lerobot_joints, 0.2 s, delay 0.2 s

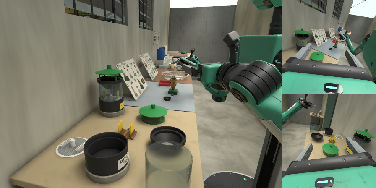R joints 2 30 20 135 -78 70 -57, 438 -223 1112, 42 91 -7, 84 -36 40, 110. L joints 5 49 27 124 -49 68 -39, 435 308 1199, 29 -96 0, -96 -29 2, 110. Torso joints 639. Base. Camera 567 873 1290, 12 -94 -32, -99 -12 -1
{"right_j1.pos": 1.9, "right_j2.pos": 30.0, "right_j3.pos": 19.8, "right_j4.pos": 135.4, "right_j5.pos": -78.4, "right_j6.pos": 69.6, "right_j7.pos": -57.2, "right_grip.pos": 100, "left_j1.pos": 4.8, "left_j2.pos": 49.0, "left_j3.pos": 26.6, "left_j4.pos": 124.1, "left_j5.pos": -49.4, "left_j6.pos": 68.4, "left_j7.pos": -39.3, "left_grip.pos": 100, "t1.pos": 638.9, "forward.pos": 0.0, "left.pos": 0.0, "turn_left.pos": 0.0}

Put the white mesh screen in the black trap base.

{"right_j1.pos": 2.0, "right_j2.pos": 30.1, "right_j3.pos": 19.8, "right_j4.pos": 135.4, "right_j5.pos": -78.3, "right_j6.pos": 69.6, "right_j7.pos": -57.2, "right_grip.pos": 100, "left_j1.pos": 12.4, "left_j2.pos": 49.0, "left_j3.pos": 14.4, "left_j4.pos": 121.7, "left_j5.pos": -46.5, "left_j6.pos": 59.3, "left_j7.pos": -42.1, "left_grip.pos": 100, "t1.pos": 638.5, "forward.pos": -0.3, "left.pos": -0.2, "turn_left.pos": 0.0}
